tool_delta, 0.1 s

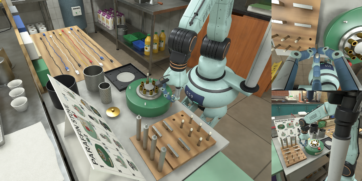R 153 494 544, 0 100 0, -13 0 99, 5, tips 0 -9 146, 9 5 146, -10 6 146. Base. Camera 627, 0 64 77, 100 0 0

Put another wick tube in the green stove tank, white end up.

R529543469500500463495t500509495i488493492m512493492 B500500500
